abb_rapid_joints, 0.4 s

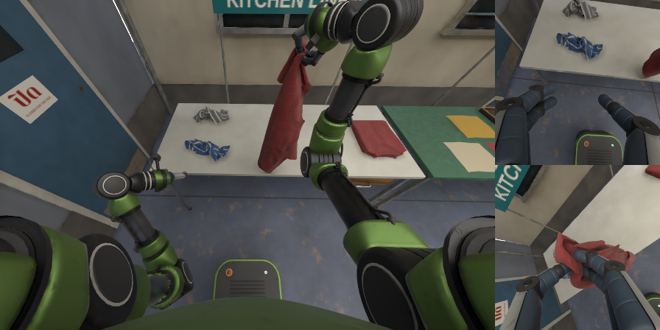R joints 2 56 122 34 -102 148, 651 -164 1481, 70 6 -71, -43 -75 -50, 0, tips 0 -12 143, 12 2 146, -12 4 145. L joints 32 -3 140 61 -113 81, 461 299 1121, 64 -1 -77, -1 -100 0, 60, tips 0 40 145, 12 -38 146, -12 -38 147. Torso joints 698. Base. Head 0 55. Camera 106 0 1693, 57 0 -82, 0 -100 0
T_ROB_R: MoveAbsJ [1.6,56.3,122.3,34.3,-101.6,148.1], vmax, fine, tool0;
T_ROB_R: g_MoveTo 0.0;
T_ROB_R: Set_thumb [0.0,-12.1,143.1];
T_ROB_R: Set_index [11.5,2.3,146.2];
T_ROB_R: Set_middle [-11.5,3.5,145.1];
T_ROB_L: MoveAbsJ [32.4,-2.5,140.4,61.3,-112.9,81.0], vmax, fine, tool0;
T_ROB_L: g_MoveTo 60.5;
T_ROB_L: Set_thumb [0.0,39.8,145.0];
T_ROB_L: Set_index [11.5,-37.7,146.4];
T_ROB_L: Set_middle [-11.5,-37.9,146.6];
Set_torso [698.3];
Set_base [0.0,0.0,0.0];
Set_head [0.0,55.0];

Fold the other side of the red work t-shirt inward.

T_ROB_R: MoveAbsJ [1.5,56.3,122.2,34.2,-101.6,148.1], vmax, fine, tool0;
T_ROB_R: Set_thumb [0.0,15.0,126.6];
T_ROB_R: Set_index [11.5,-22.2,131.4];
T_ROB_R: Set_middle [-11.5,-17.3,133.2];
T_ROB_L: MoveAbsJ [32.3,-2.5,140.4,61.3,-112.9,81.0], vmax, fine, tool0;
T_ROB_L: Set_thumb [0.0,40.1,145.0];
T_ROB_L: Set_index [11.5,-37.8,146.3];
T_ROB_L: Set_middle [-11.5,-38.1,146.5];
Set_base [-0.1,0.1,0.0];
Set_head [0.0,54.8];
